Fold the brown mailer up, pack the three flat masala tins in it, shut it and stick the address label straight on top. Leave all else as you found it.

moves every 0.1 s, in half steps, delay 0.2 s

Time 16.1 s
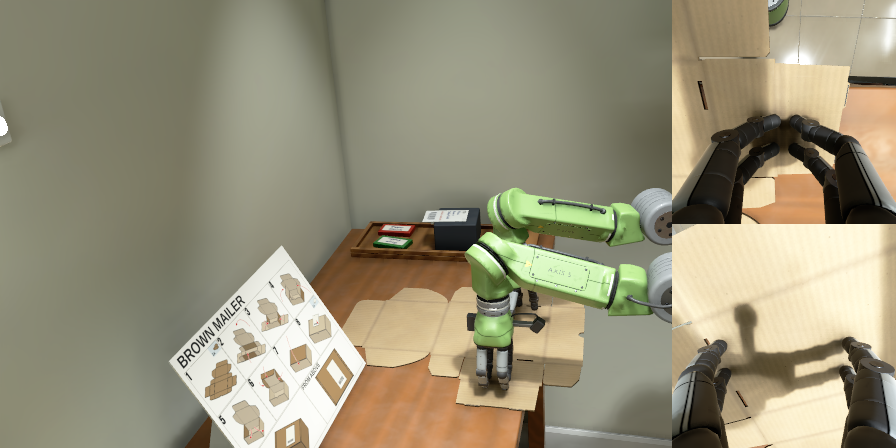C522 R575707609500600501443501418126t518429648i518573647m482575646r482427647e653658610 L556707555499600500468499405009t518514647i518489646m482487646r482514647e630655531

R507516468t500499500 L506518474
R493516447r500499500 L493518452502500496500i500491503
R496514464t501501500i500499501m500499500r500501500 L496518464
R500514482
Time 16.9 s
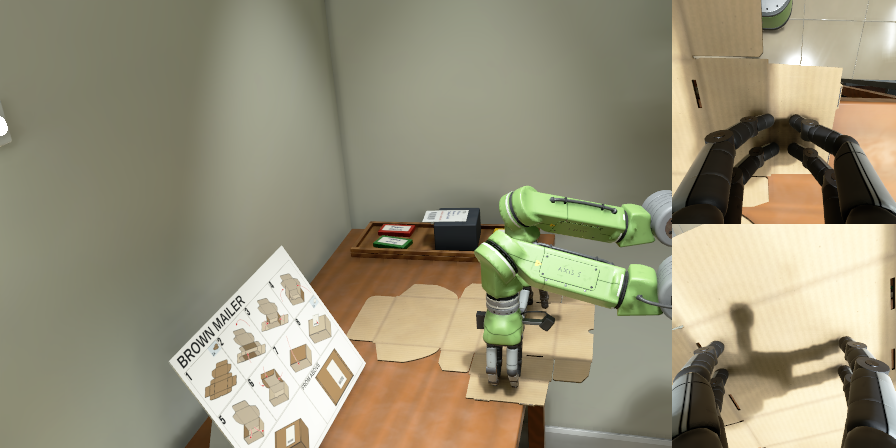C522 R579707608499600499443498418126t518425646i518570648m482573647r482424646e655659609 L559706554500600501468501405016t519513647i518481648m482487646r482512647e631655530

R502510492t501504502i500506498r500506502 L507502490505500498500t499503501i500504501
R501504494 L516472486520498496500i500506500
R502498496i500505497r500506502 L522454482531494496500i500506499
R504492500t501504501i500504498r500505502 L529458483534494495500t500499499
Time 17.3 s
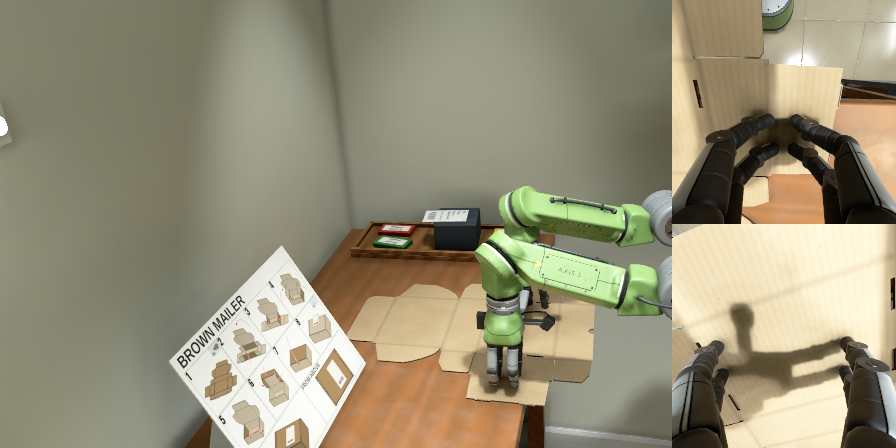C522 R579707607500600499443499418126t518426647i518572648m482575646r482425646e655658609 L560706554502600505469505405016t518515648i518483649m482487646r482512647e633654527

R504486502 L534476486535494493500t501498499i500501499
R503482504t500501500i500499500r500499500 L536488487536494491500
R496484504t499497499i500498501r500497499 L534494486536494491500i500500499
R487490504i500498501r500496499 L534496486535494493500t500499500
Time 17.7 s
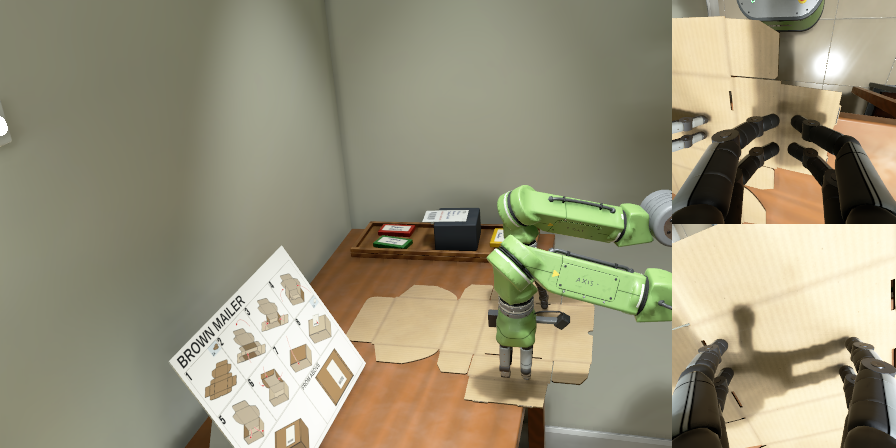C522 R579705607500600499443500418126t519430648i518577646m482574647r482430648e655657609 L566698551505595531474531408011t518514647i518487647m482487646r482513647e639653520

R478494504 L535498484535494493500
R473498504 L535498484535494493500
R472500506t500499500 L536498487536494491500
R478502504502498501500 L536498487536494491500
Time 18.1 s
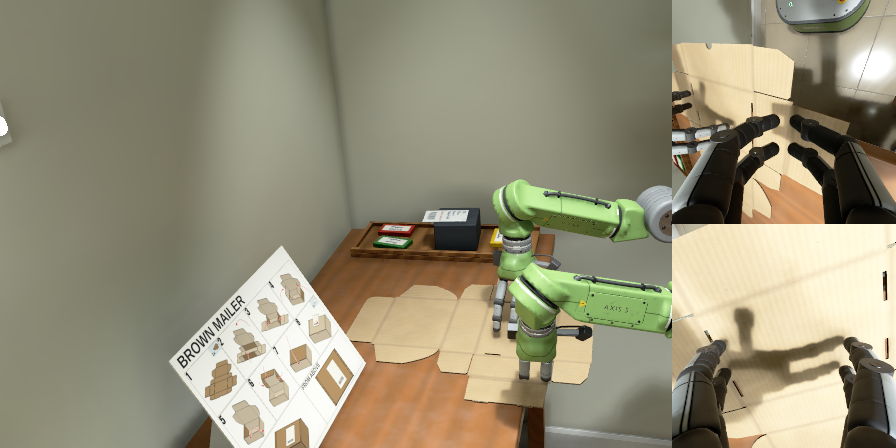C522 R575703608500600499443500418126t518427647i518575646m482574647r482426647e650655609 L573697548508583555481555419010t519513647i518487647m482487646r482513647e646655515

R487504503 L536500487535494493500
R495506502 L536502487535494493500
R500508500499500502500 L535502488535494493500e518512491
R502508501 L535504488535494493500e515512492
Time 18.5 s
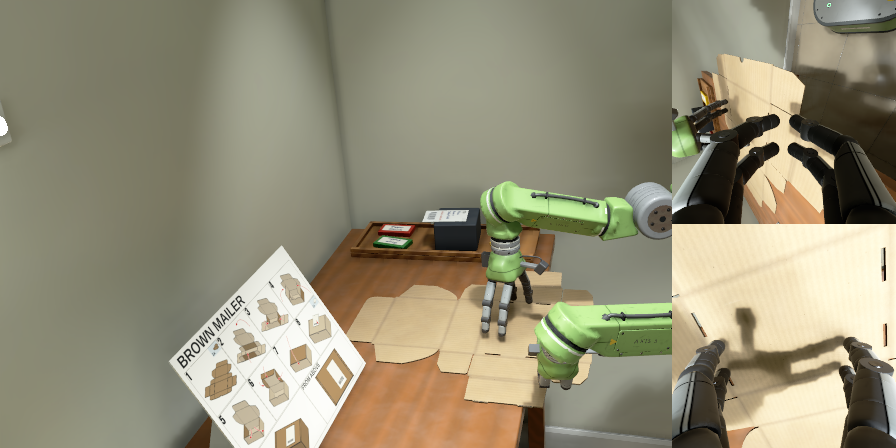C522 R571704609500600500444500417126t518426647i518575647m482574647r482426647e647653610 L580697546509567573487574434010t519513647i518487647m482487646r482513647e651656513

R504508502 L533510488535494493500e511512492
R502506501 L530516488535494493500e506512492
R502508501 L524534492535496493500e496520489
R502508501 L519562494534498495500
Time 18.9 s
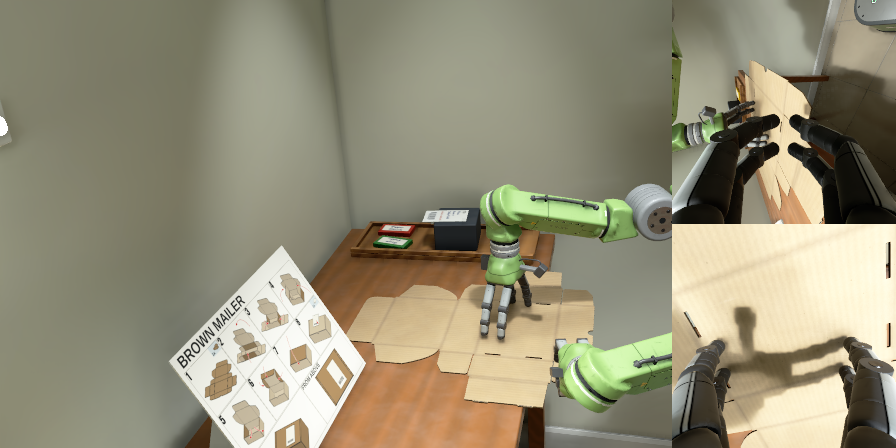C522 R571706609500600500444500417126t518426647i518574647m482574647r482426647e647654610 L588698543507542590495591458010t519513647i518487647m482487646r482513647e656659511

R502508501 L512586499533500496500
R503508499 L503600504528502498500
R504510500i500499500 L502596523521504497500
R504512502t500501500r500501500 L509576554519506498500
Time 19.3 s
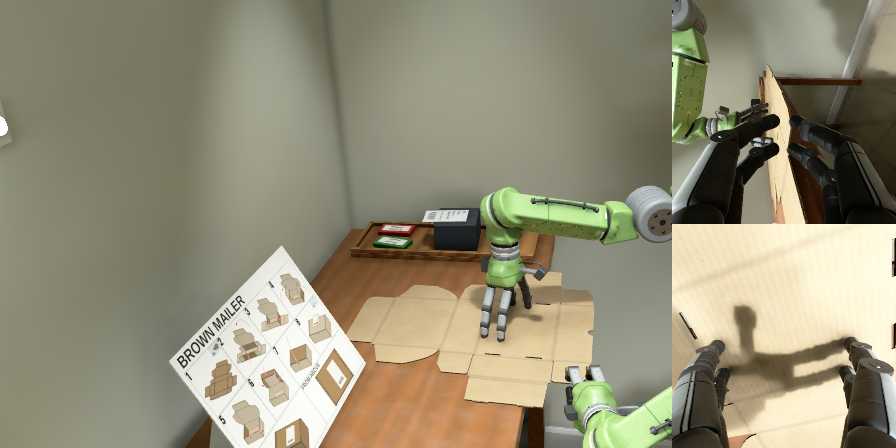C522 R570707609500600500444500417126t518425647i518575647m482574647r482425647e647655610 L591712543507517598499599483010t519513647i518487647m482487646r482513647e647667506

R504516502 L519552579514506498500
R504518502r500502500 L525528598510506498500
R504522502 L526512605507506499500
R504524502t500503501r500503501 L526506605507506499500
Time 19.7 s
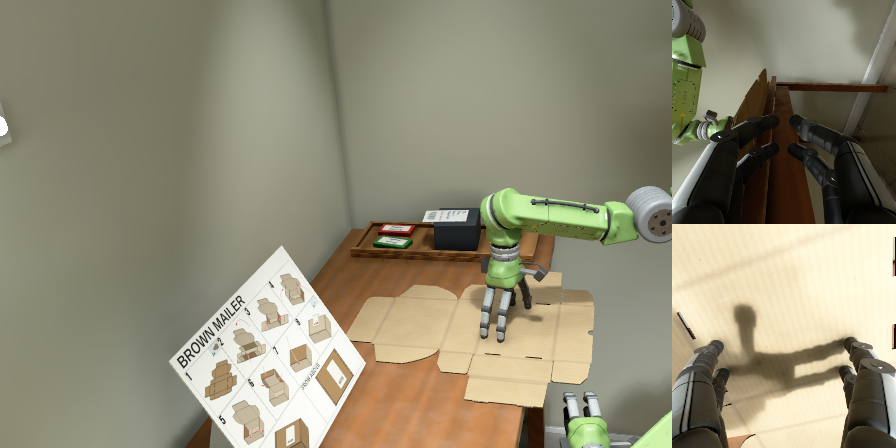C522 R570707609499600500444500417126t519424646i518574646m482574647r482424646e647655610 L593726555512502599500600498010t519513647i518487647m482487646r482513647e641674509

R505528503m500499500 L526506605507506499500
R505532503t500504501i500499501 L525506606507508499500e497504537
Rr500504502 L520506581505506498500
Rt499505502 L509504540
